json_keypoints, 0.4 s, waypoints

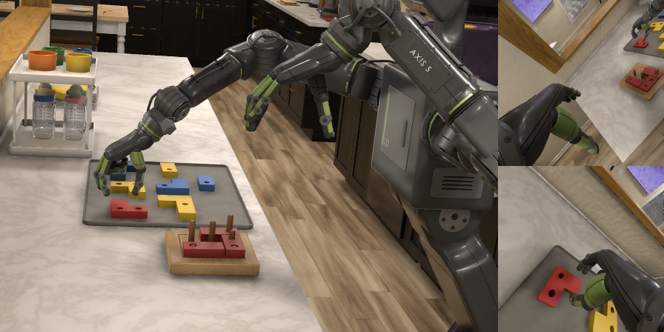R 647 -196 973, 0 0 -100, 100 4 0, 48, tips 15 15 124, 24 78 125, 7 79 125, -10 40 66, -21 39 59. L 402 347 1265, 0 -1 -100, -96 29 0, 96, tips 15 12 123, 21 -106 124, 4 -106 125, -13 -107 122, -28 -104 102. Base. Camera 687 1575 1555, -17 -95 -28, -98 15 9
{"right": {"points": [646.2, -196.0, 1093.5, 612.5, -197.4, 973.3, 680.8, -194.4, 973.6], "thumb": [14.7, 15.0, 124.3], "index": [24.1, 78.1, 125.3], "middle": [6.8, 78.6, 125.4], "ring": [-10.1, 40.4, 66.1], "little": [-21.2, 39.0, 59.4]}, "left": {"points": [401.9, 348.1, 1384.9, 346.6, 364.4, 1264.7, 457.5, 330.4, 1265.0], "thumb": [15.1, 12.0, 123.1], "index": [21.1, -105.6, 124.2], "middle": [4.0, -106.2, 125.3], "ring": [-12.5, -106.9, 121.5], "little": [-28.1, -104.4, 102.2]}, "base": [0.0, 0.0, 0.000]}

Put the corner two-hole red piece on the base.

{"right": {"points": [648.2, -196.5, 1069.3, 615.1, -197.2, 949.0, 683.4, -194.8, 949.6], "thumb": [14.8, 14.8, 124.3], "index": [24.1, 78.3, 125.3], "ring": [-10.1, 40.5, 66.1], "little": [-20.9, 39.0, 59.4]}, "left": {"points": [402.5, 348.1, 1384.6, 347.2, 364.5, 1264.5, 458.0, 330.5, 1264.8]}, "base": [0.1, 0.1, 0.000]}
